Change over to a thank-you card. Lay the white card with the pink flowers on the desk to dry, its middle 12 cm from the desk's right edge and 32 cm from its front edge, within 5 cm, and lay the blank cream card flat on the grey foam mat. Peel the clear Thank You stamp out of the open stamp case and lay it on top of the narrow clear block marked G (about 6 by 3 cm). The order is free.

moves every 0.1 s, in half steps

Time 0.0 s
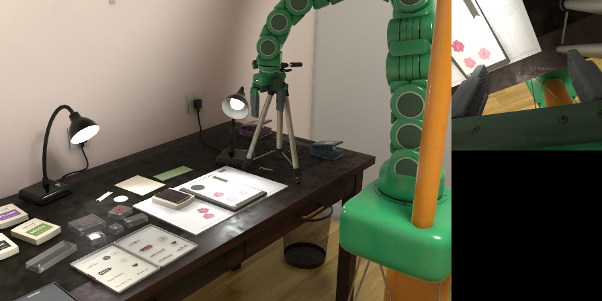C520 R530619662497600507582499557094e586513641

R500500500500500500460
R487498498498512505460
R463494496494528513460
R441492496492544518467
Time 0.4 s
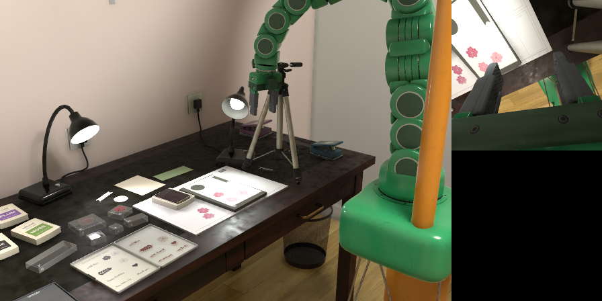C520 R525618662492600505589505544056e585513641

R426492495490558525500
R418488496487566528500
R418486496484566527500
R418484497481566524500
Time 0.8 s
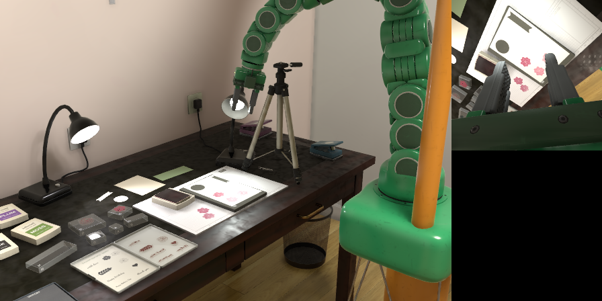C520 R508616661475597502597525496044e579513641

R423482498476566521500
R428482500471564519500
R434482498466564518500
R437480497464562517500
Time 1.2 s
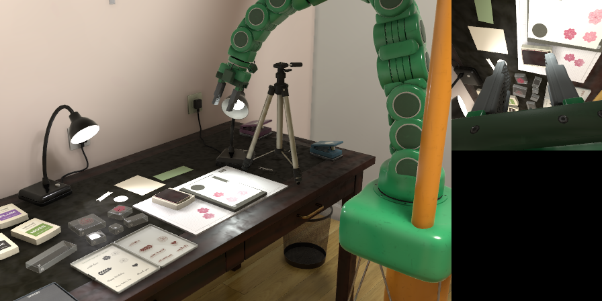C520 R494612661463593496582530451044e573514643

R441478500461560516500
R443478501459560515500
R447480500456558514500
R449482501457558516500
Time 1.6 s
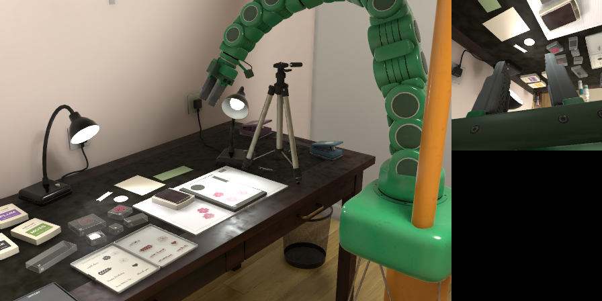C520 R480607661449585487543513411044e571517647

R453484504459558515500
R457486505461560516500
R462488505464562517500
R467492510466564518500
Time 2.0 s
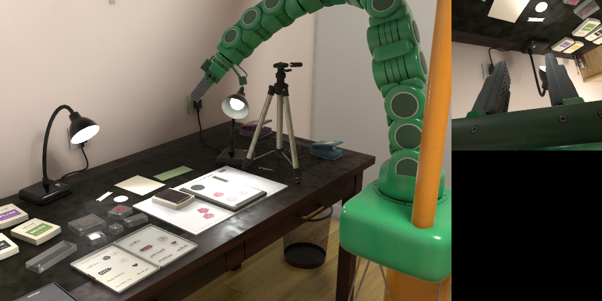C520 R471605662433574492498487401044e571520649

R472496512468564518500
R479500514472566516500
R485506512474566518500
R489508517476568517500
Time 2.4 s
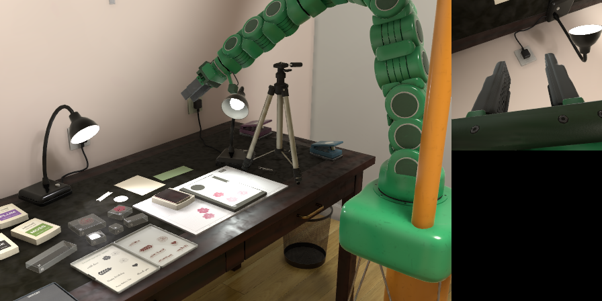C520 R466605665425565512456463418044e570520644

R495512515479568514500
R502514516482570515500
R507516514484572514500
R511518513483572512500e433496414
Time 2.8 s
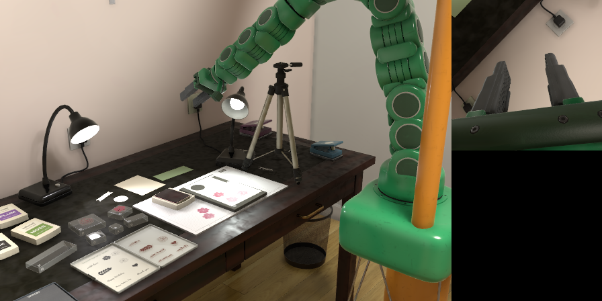C520 R467608668432561541427447457044e560519629

R512518515485570512500e428500413
R514522510486570514500e422508413
R513524508488570515500e426516429
R516530503488570515500
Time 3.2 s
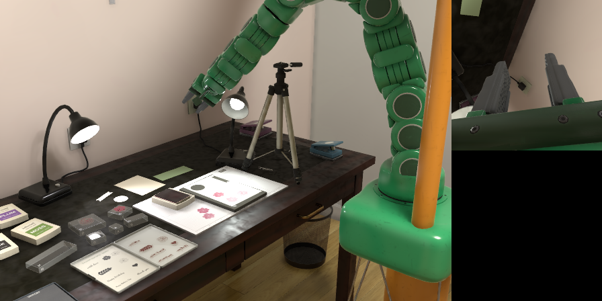C520 R470614671453561564423436504044e545521613

R520536495488572515500
R524542489488572515500
R527550486490572514500
R527554480493572517500
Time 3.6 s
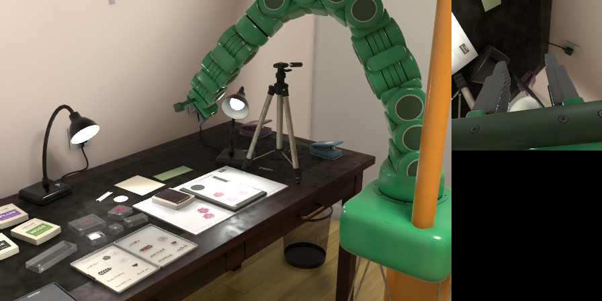C520 R475624669484563576446430547044e533529612

R528560473496572518500
R528566466496572518500
R531572461499572520500
R533576456500570519500
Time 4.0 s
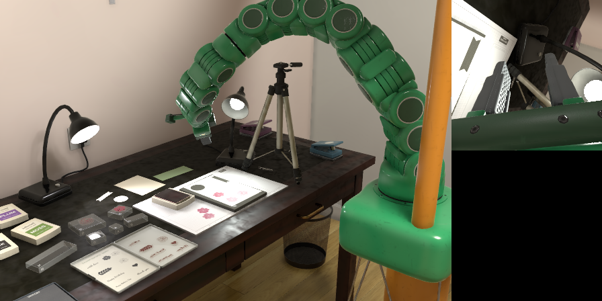C520 R482638662516565574489427567044e519542608

R536580451502570518500
R532580448503570520500
R532582446501570521500
R528570454502560516500
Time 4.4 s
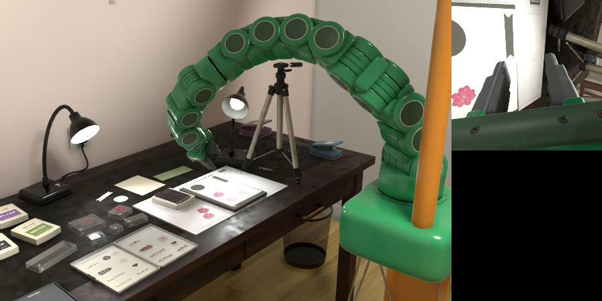C520 R490656650541569560534428560044e508557603

R523556464502546512500
R513536476501528508500
R504516488499512504500
hold
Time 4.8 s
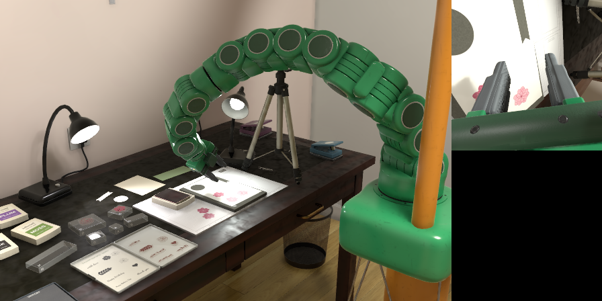C520 R492663646548571552548429551044e505564602

hold
hold
hold
R504518505e492506507
R508536510e491520510
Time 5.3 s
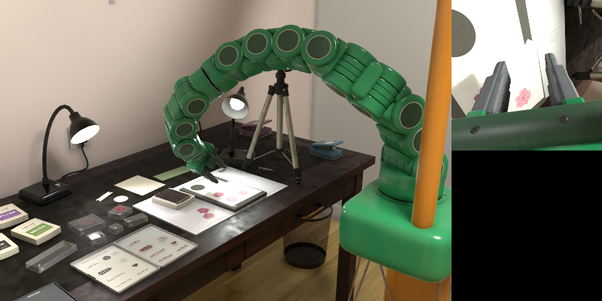C520 R492665647548571552548429552044e504565602

R510538509
R506530504
R503516503
hold
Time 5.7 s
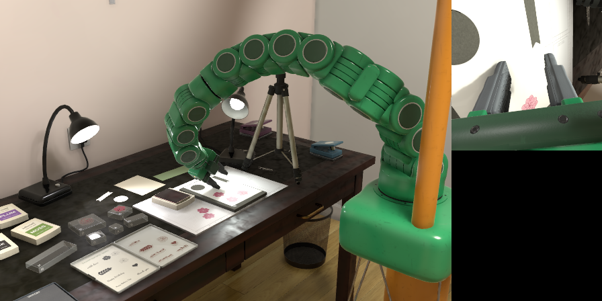C520 R493670648548571552548429552042e503569603

hold
R503504501
R502502499
R492502488500502500500
R482502479500506500500
R478502474500506500500
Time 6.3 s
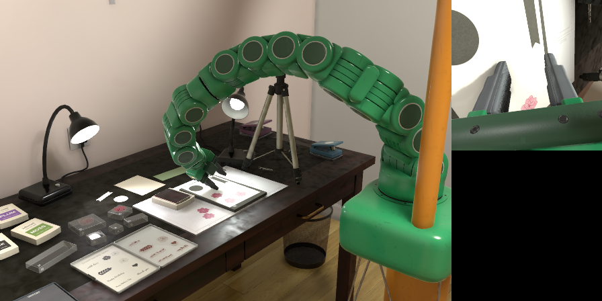C520 R491670645549570551549429551043e501570600

R479502476500506500500
R486502484
R495502493
hold
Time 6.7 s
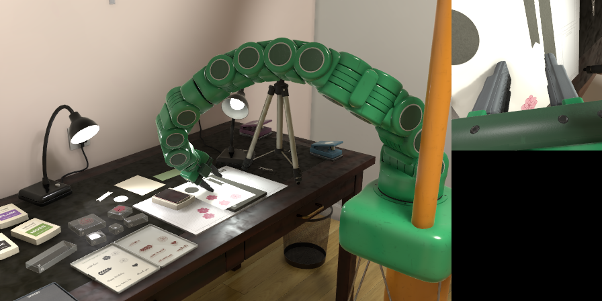C520 R488670642551570550550429549043e498571596

hold
R500480489500500500500
R499462475503500497500
R499468445509500490500
